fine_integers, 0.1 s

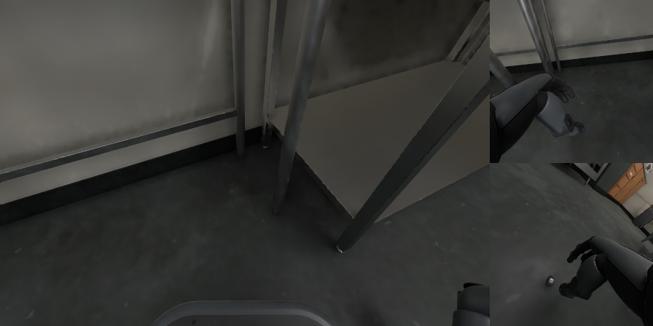R 123 -510 87, 1 -3 -100, -49 -87 2, 29, tips 17 15 124, 26 78 125, 6 44 74, -13 40 67. L -136 602 352, 30 -37 -88, -75 -66 2, 56, tips 16 -10 124, 27 -83 125, 6 -83 124, -13 -40 67. Base. Head 0 49. Camera 128 0 783, 66 0 -75, 0 -100 0
12317,-51037,8698,30160,-7942,331,2944,1700,1489,12356,2636,7789,12504,560,4377,7431,-1310,4030,6713,-13584,60167,35216,25908,-11745,6552,5613,1646,-1025,12384,2685,-8298,12476,560,-8278,12443,-1310,-4016,6651,0,0,0,-15,8493

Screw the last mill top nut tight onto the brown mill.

12303,-50824,8093,29998,-8744,156,3006,1706,1428,12361,2649,7828,12508,560,4383,7513,-1312,4033,6740,-13584,60165,35227,25912,-11746,6548,5592,1658,-952,12388,2729,-8310,12478,560,-8294,12446,-1329,-4014,6661,-2,1,-5,-22,8496
